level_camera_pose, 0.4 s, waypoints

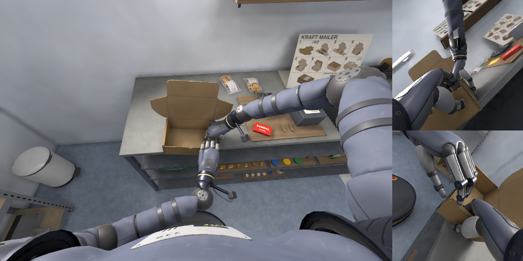R 91 659 376, 0 100 0, -100 0 -9, 5, tips 15 42 123, 20 63 125, 4 61 122, -13 60 121, -27 61 109. L 72 608 309, 7 67 74, -21 74 -64, 33, tips 15 -24 125, 21 -77 126, 4 -69 125, -12 -70 122, -28 -72 109. Base. Head -4 56. Camera 1501, 0 83 56, 100 0 0
R523665344500600500400500491005t500500500i500500500m500500500r500500500l500500500 L518652327507567574479574436033t500500500i500500500m500500500r500500500l500500500 B500500500 E500500

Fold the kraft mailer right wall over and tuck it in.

R523665344500600500400500491008i500502500m500502500r500502500l500503500 L517657328504570571478570432016i498535490r500499500l500499500
